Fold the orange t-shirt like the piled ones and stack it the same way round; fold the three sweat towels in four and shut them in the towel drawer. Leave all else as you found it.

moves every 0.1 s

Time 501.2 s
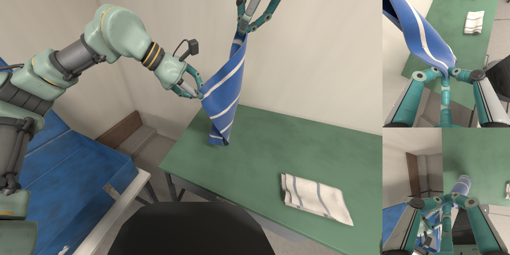C542 R534509359480591537545542421000t500492643i508499642m496504642e587493293 L505547343570569518528497404000t500511644i505496642m495495642e403536313 E500542

R501502502495516507500 L492485488500494506500
R502502502495516507500 L493485488500494506500
R502501502495516508500 L494486488500494507500
R502502502495516507500 L496486488500493507500
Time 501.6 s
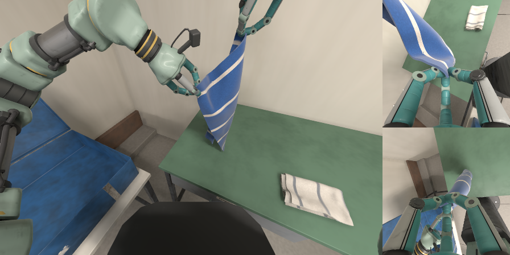C542 R535510360479591535526540412000t500492643i508499642m496504643e586493294 L503543340564574523535499406000t500511644i505496642m495495642e403528310 E500542

R501502502495516506500 L496485488499493506500
R501502503496516505500 L497483488498492506500
R501503503496516505500 L496482488498492505500
R501504503496516505500 L496481488498492505500
